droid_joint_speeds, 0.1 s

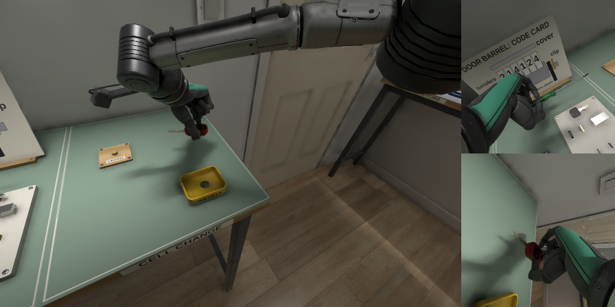R joints 134 13 -113 91 77 -90 76, 578 -51 926, -6 -40 -92, 98 -17 1, 20, tips 17 22 107, 17 69 108, 6 44 65, -10 42 58, -21 41 52. L joints 110 98 -77 106 -84 67 -155, 501 441 971, 4 -29 -96, -98 -17 1, 2, tips 18 -33 107, 19 -57 108, 7 -44 68, -10 -41 61, -20 -38 55. Torso joints 145. Base. Head -14 27. Camera 202 -22 1188, 71 -21 -67, -23 -97 6

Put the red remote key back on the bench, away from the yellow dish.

[0.01, 0.00, 0.01, 0.01, 0.01, -0.02, 0.00, 0.95, 0.000, 0.000, 0.000, 0.000, 0.000, 0.000, 0.000, 0.000, 0.000, 0.000, 0.000, 0.000, 0.000, 0.000, 0.000, 0.00, 0.00, 0.00, 0.00, 0.00, 0.00, 0.00, 1.00, 0.000, 0.000, 0.000, 0.000, 0.000, 0.000, 0.000, 0.000, 0.000, 0.000, 0.000, 0.000, 0.000, 0.000, 0.000, 0.000, 0.000, 0.000, 0.00, 0.00, 0.00]
